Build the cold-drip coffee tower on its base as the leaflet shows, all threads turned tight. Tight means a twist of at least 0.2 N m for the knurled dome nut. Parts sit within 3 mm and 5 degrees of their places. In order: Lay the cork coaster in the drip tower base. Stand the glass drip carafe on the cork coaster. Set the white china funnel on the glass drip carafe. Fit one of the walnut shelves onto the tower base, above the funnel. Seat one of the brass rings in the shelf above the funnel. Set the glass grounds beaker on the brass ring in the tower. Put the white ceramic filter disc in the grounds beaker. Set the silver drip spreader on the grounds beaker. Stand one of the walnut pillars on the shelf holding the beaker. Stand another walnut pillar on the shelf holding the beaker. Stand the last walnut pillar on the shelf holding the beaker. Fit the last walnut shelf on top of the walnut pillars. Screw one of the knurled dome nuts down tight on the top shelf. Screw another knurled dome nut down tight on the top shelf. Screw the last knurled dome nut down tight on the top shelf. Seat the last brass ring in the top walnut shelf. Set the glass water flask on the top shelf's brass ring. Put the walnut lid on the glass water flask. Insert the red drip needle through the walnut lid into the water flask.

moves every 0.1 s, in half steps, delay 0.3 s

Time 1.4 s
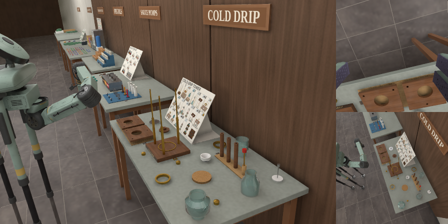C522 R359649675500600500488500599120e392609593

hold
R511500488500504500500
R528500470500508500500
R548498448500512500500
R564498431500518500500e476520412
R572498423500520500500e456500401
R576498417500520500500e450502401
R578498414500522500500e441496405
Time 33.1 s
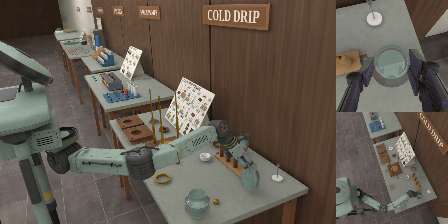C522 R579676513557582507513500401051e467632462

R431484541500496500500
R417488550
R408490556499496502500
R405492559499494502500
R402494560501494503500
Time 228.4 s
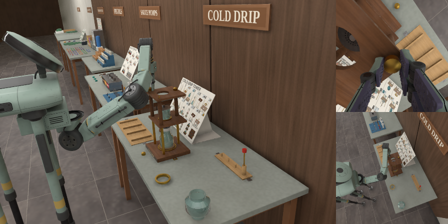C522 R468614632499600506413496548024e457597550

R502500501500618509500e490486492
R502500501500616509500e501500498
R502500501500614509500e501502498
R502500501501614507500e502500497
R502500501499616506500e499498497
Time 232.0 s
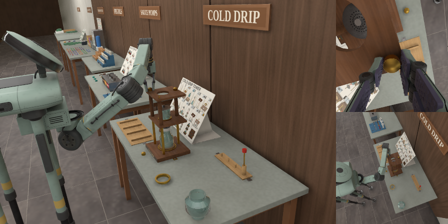C522 R468614632499600507401500489033e453591548

R500500500502384492500
R500502500502384492500
R500500500502384492500e508512507
R500500500502384492500e502502501
R500500500502382492500e499498502
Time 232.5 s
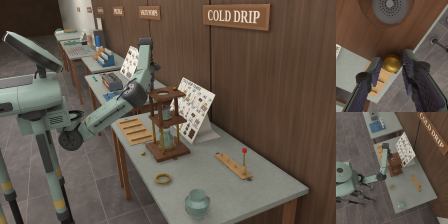C522 R468614632498600507456505410033e458599551

R500502500502384492500e500500500
R500500500502384492500e500498500
R500500500502382492500e500498500
R500500500502382492500e500500500
R500500500502384492500e499500502
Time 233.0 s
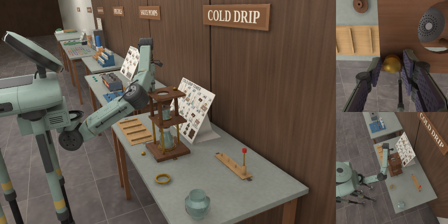C522 R468614632498600507555507417033e458599551

R500500500502384492500e498500499
R500500500502386492500e498498499
R500500500502384492500e500498500
R500500500502382492500e500500500
R500500500502384492500e500500500
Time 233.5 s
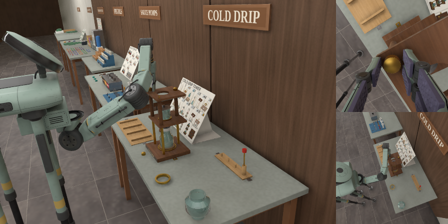C522 R468614632498600506600502506033e458599551

R500500500502384492500e500500500
R500498500502384492500e500500500
R500500500502386492500e500500500
R500500500502386492500e500500500
R500500500502384492500e500500500
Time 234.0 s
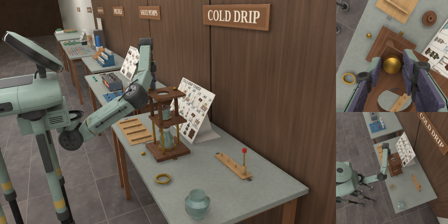C522 R468614632499600506543495590033e458599551

R500500500502382492500e500500500
R500500500502386492500e500500500
R501500498502384492500e500500500
R501500498502390492482e501500498
R500500500500424496500
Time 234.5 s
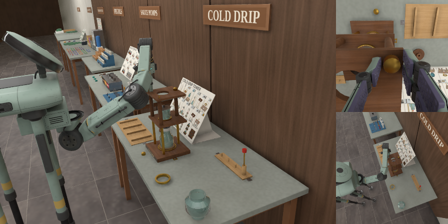C522 R468614632499600507444494583033e458599551

hold
R500500500499530502500e492486493
R499500502500584504500
R500500500498610508500
R500500500500618509500
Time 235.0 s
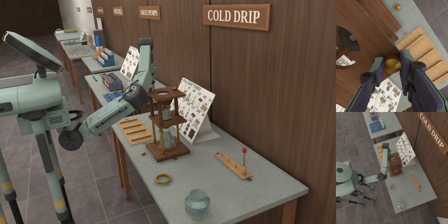C522 R468614632499600506406496534024e458599551

R500500500500616509500
R499500502500614509500e492486493
R500500500500616509500e501502498
R500500500500616509500e501502498
R500500500501616507500e501500498
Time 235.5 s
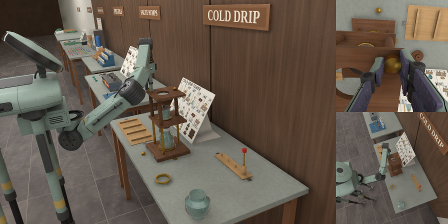C522 R468614632499600506476494597024e453592548

R502500501499616506500e499498497
R502500501498616508500e503504502
R502500501498618508500
R502500501498616508500e500500500
R500500500498616508500e501502498
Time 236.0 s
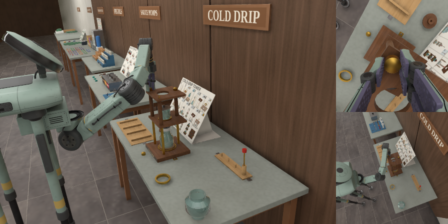C522 R468614632499600506572497569023e454592548

R500500500500616509500e504506500
R501500498498618508500e503506499
R501500498498616508500e500502500
R501500498500614509500e500500500
R501500498500616509500e499498497
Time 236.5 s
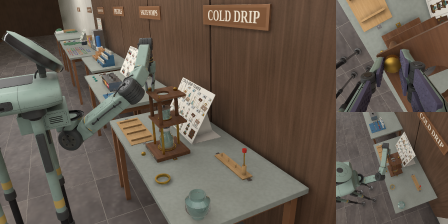C522 R468614632499600507596503472023e454592548

R501500498499618511500e503504502
R501500498500616509500e499498497
R501500498500616509500e501502498
R501500498498616508500e499498497
R501500498498616508500e502502501
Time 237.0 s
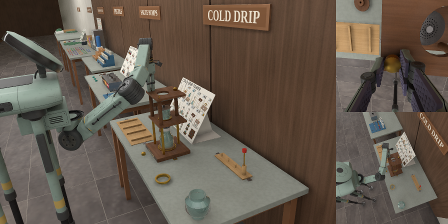C522 R468614632498600506524507403023e454592548

R499500497498616508500e503504499
R499500497498616508500e500500500
R498500499497618510500
R498500499497608510500e488484498
R498500499499576506500
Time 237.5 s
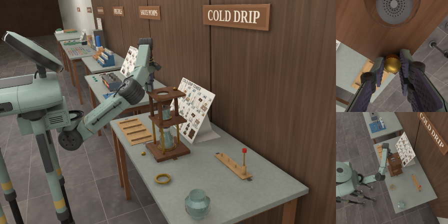C522 R468614632499600507427504431023e454592548

R498498499500540504500e500500500
R498498499499516502500
hold
hold
R498498499499500502510
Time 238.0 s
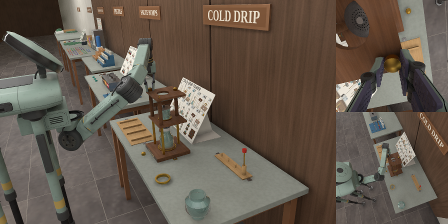C522 R468614632500600507400500493023e452590547

R498498499499492502509
R500500500501454498500
R502502501503412495500
R500502500501390494500
R500500500502386492500e523536517
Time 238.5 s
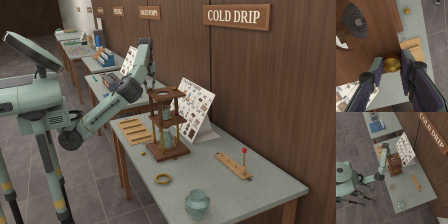C522 R468614632499600506401500488032e453591548

R499500502502386492500
R500500500502382492500
R500500500500386491500e507510508
R500500500502386492500e502500501
R500500500502384492500e498498499
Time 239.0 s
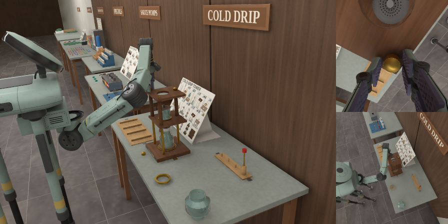C522 R468614632498600507456505410032e458599551

R500502500502384492500e500500500
R500500500502384492500e499498502
R500500500502386492500e500498500
R500500500502384492500e500500500
R500500500502384492500e500500500
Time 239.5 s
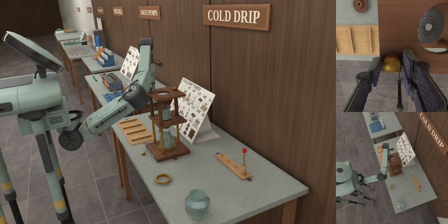C522 R468614632498600507556507417032e458599551

R500500500502382492500e500500500
R500500500502384492500e498498499
R500500500502384492500e498498499
R500500500502384492500e500500500
R500498500502384492500e500500500
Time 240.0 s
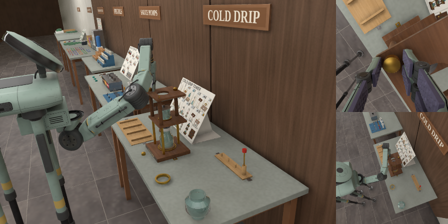C522 R468614632498600506600501507032e458599551

R500500500502386492500e500500500
R500500500502386492500e500500500
R500500500502382492500e500500500
R500500500502386492500e500500500
R500500500502386492500e500500500
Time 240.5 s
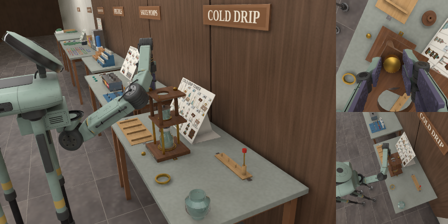C522 R468614632499600507544495590032e458599551

R500500500502386492500e500500500
R500500500502384492500e500500500
R500500500502386492500e500500500
R500500500502390492483e500498500
R500500500501422494500
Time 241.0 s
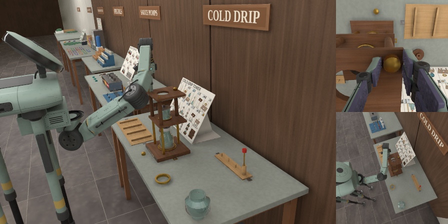C522 R468614632499600507444494583032e458599551

hold
R500500500499532502500
R500500500499584506500e485474490
R500500500498612508500
R500500500498616508500
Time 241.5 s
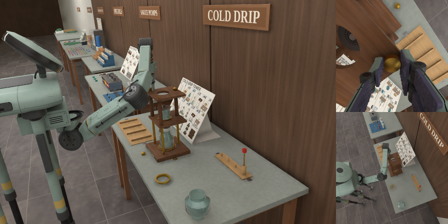C522 R468614632499600507406497533024e458599551

R502500501498618508500
R502500501500618509500e493486496
R502500501500614509500e503504499
R502500501500616509500e503502499
R502500501501614507500e500500496
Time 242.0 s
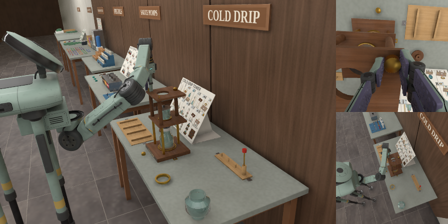C522 R468614632499600505477494597023e453592549

R502500501501616507500e498498495
R502500501499616506500e503506499
R502500501498618508490
R502500501498618508500e500500500
R501500498498616508500e503502499
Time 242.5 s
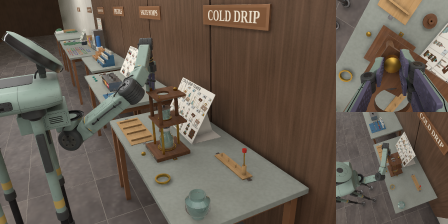C522 R468614632498600506572497570023e454592548

R501500498498614508500e503506502
R501500498498616508500e503506502
R501500498499618511500e502502501
R500500500499614511500e500500500
R500500500499616511500e498498499
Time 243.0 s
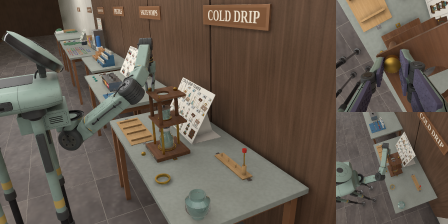C522 R468614632499600507596502472023e454592548

R500500500500616509500e504506500
R498500499500614509500
R498500499500616509500e501502498
R498500499500618509500e501502498
R498500499500616509500e504506500
